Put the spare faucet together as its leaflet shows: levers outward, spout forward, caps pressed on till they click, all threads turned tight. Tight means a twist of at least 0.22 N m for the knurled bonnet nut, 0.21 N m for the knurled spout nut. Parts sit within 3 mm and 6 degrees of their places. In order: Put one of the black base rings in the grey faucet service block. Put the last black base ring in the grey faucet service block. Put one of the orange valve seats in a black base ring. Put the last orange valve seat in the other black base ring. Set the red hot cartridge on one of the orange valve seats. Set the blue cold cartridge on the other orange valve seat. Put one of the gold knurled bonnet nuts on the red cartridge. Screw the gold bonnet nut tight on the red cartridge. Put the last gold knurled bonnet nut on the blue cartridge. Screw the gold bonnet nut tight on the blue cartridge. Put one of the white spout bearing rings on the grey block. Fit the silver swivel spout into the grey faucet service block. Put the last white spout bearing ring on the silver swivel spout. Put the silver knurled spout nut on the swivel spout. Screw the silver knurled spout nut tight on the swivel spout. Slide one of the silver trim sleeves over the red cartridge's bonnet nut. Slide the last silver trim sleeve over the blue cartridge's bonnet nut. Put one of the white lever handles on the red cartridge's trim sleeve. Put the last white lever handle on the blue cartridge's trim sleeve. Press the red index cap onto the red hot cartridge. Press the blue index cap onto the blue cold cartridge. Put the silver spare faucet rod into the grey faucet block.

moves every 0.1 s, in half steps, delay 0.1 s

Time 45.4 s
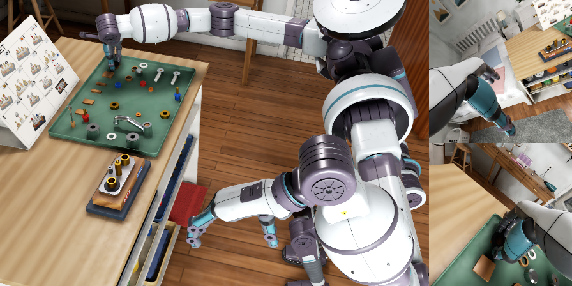C543 R409765646499600499504501600037t522529653i534587654m509585654e520710647 L520677369500600501600500495119t521514652i530370654m506370654e613712363

R508456474500492498500
R511454451500486500500
R517458429500480500500
R522464409500474500500e503486510
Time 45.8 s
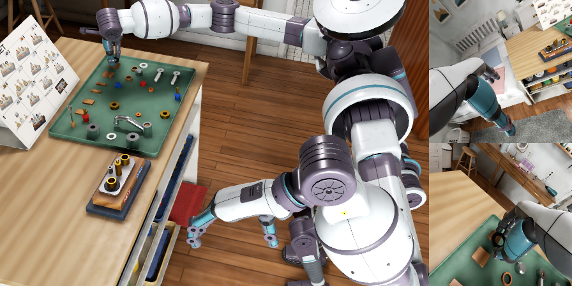C543 R412756636499600499494501600037t522529653i534587654m508585654e521708649 L520677369500600501600500495119t521514652i530370654m506370654e613712363

R525468395500468498500e502484506
R526474388500466498500e500490500
R526478386498466498500e496496494
R528480384498466498500e493500487
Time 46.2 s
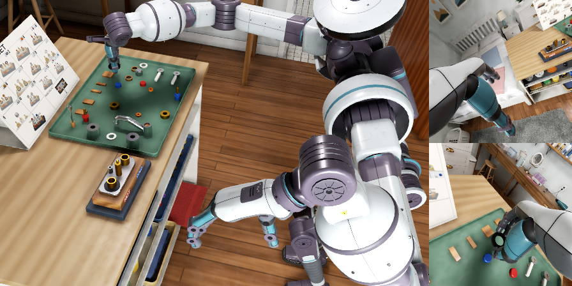C543 R417750613500600500470500595037t522529653i534587654m508585654e521706650 L520677369500600501600500495119t521514652i530370654m506370654e613712363

R528482384498466500500e489496483
R526484384498466500500e487496479
R528486384500466498500e484496473
R528488384500466498500e482496469
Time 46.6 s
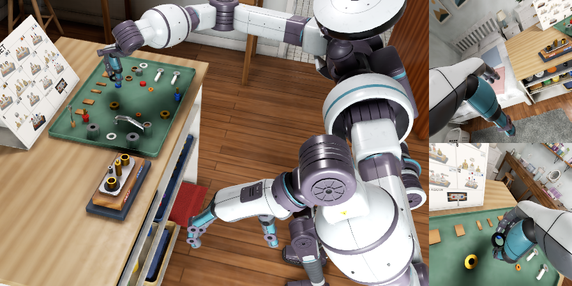C543 R423746588500600500447500585037t522529653i534587654m508585654e519705645 L520677369500600501600500495119t521514652i530370654m506370654e613712363

R526490384498466500500e480496465
R526490386498466500500e481496463
R528492384498466500500e481498461
R528492386498466498500e481498459
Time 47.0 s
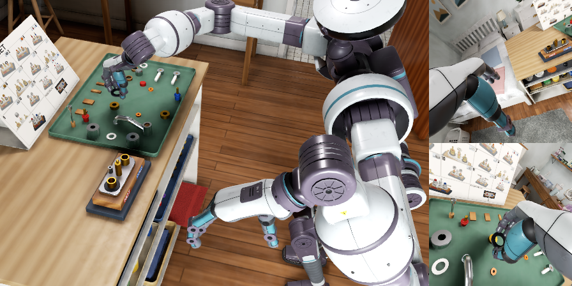C543 R429744563500600500427500568037t522529653i534587654m508585654e514704637 L520677369500600501600500495119t521514652i530370654m506370654e613712363

R528494386500466498500e479496452
R528494384500466500500e479498448
R528496384498466500500e481500449
R528496386498466500500e482498447
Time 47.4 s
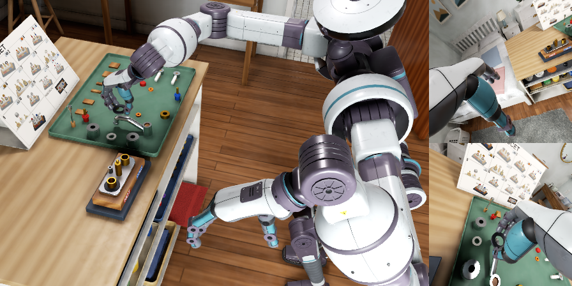C543 R435743537500600501412500548037t522529653i534587654m508585654e510703626 L520677369500600501600500495119t521514652i530370654m506370654e613712363

R528498386498466500500e482500443
R528500384498466500500e484498443
R526500386498468500500e486498443
R525502395498470500500e488498445
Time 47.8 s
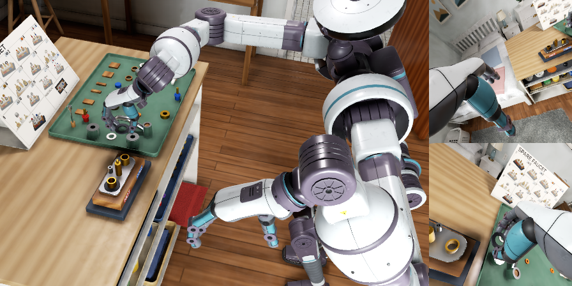C543 R441743513500600501403500524037t522529653i534587654m508585654e506703613 L520677369500600501600500495119t521514652i530370654m506370654e613712363

R523504405500472500500
R519506421500476500500
R516512437498480500500
R509518461498488502500
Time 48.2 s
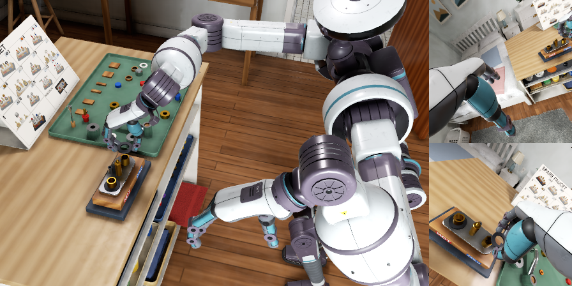C543 R445744495501600501400500506037t522529653i534587654m508585654e504704603 L520677369500600501600500495119t521514652i530370654m506370654e613712363

R503522482498494502500
R500516496
R500506500
hold
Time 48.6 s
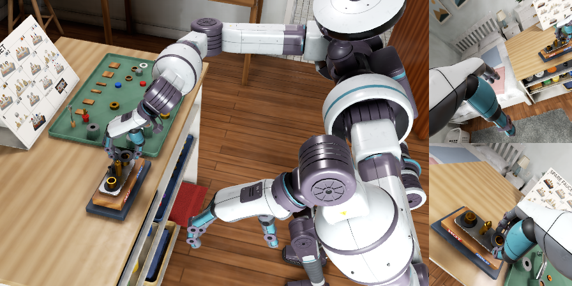C543 R445747492500600500400500503037t522529653i534587654m508585654e504706602 L520677370500600501600500495119t521514652i530370654m506370654e613712363

hold
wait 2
R498500502
hold
R500502500
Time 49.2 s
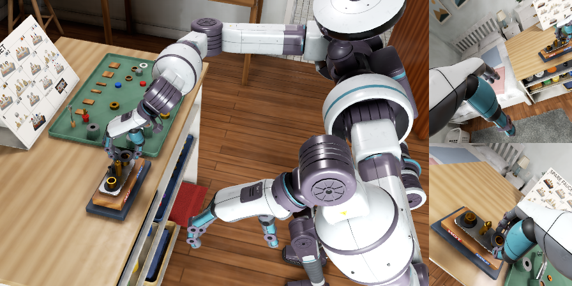C543 R445747492500600500400500504037t522529653i534587654m508585654e505706602 L520677369500600501600500495119t521514652i530370654m506370654e613712363

R500504500
R500504500
R500504500
hold
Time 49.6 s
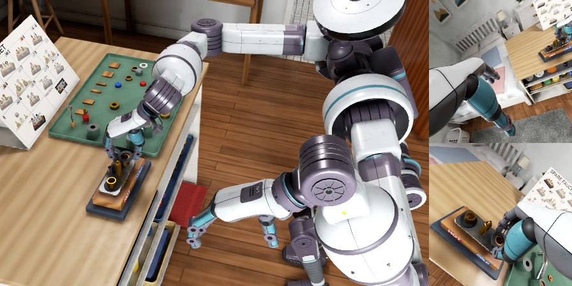C543 R445748492500600500400500504037t522529653i534587654m508585654e505706602 L520677369500600501600500495119t521514652i530370654m506370654e613712363

R500502500
R500504500
R500506500
R500500500t499511498i499495499m501494498
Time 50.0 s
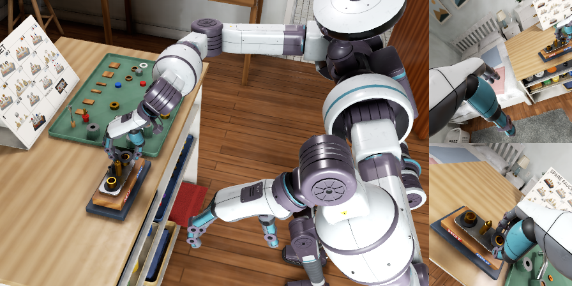C543 R445748492499600500400499504037t522529653i534587654m508585654e505706602 L520677369500600501600500495119t521514652i530370654m506370654e613712363

hold
hold
hold
hold
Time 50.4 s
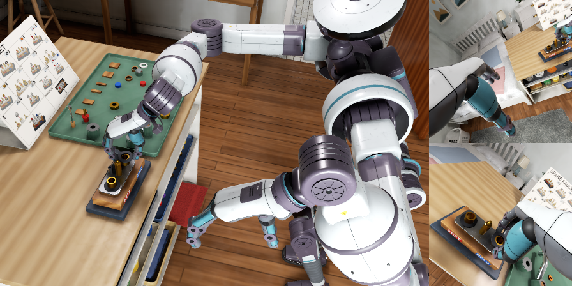C543 R445748492500600500400500504037t521529653i533586654m510585654e505706602 L520677369500600501600500495119t521514652i530370654m506370654e613712363

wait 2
R500500500
R500498500
R498498500
R496498502
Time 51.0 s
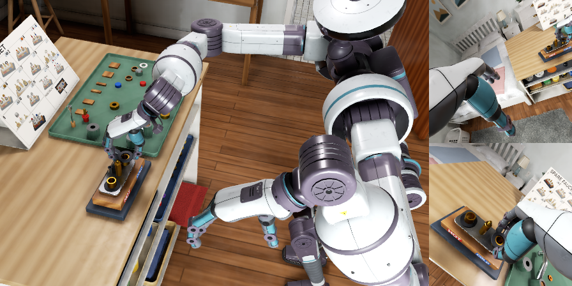C543 R445748492500600500400500504037t521529653i533586654m510585654e505706602 L520677369500600501600500495119t521514652i530370654m506370654e613712363

R496500502
Rt501511498
R500502500
R500504500
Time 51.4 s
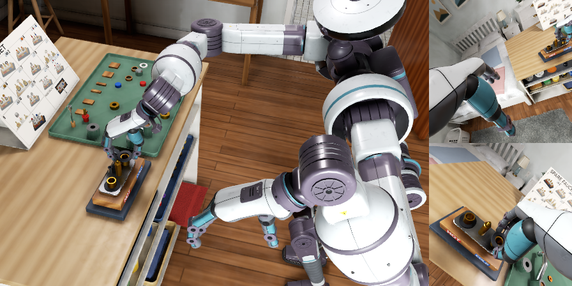C543 R445748493500600500400500504037t521528653i533586654m510585654e505706602 L520677369500600501600500495119t521514652i530370654m506370654e613712363

R500506500
hold
R500504500
R500504500
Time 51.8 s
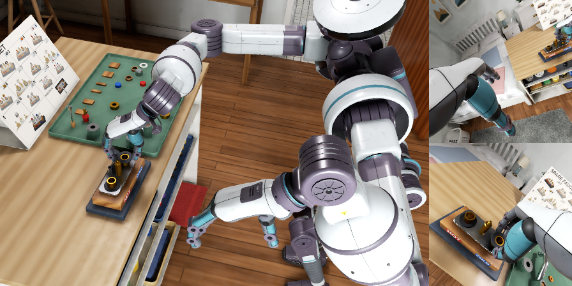C543 R445749493500600500400500504037t521528653i533586654m510585654e505707602 L520677369500600501600500495119t521514652i530370654m506370654e613712363

R500506500
R500508500
R500512500
R500512500
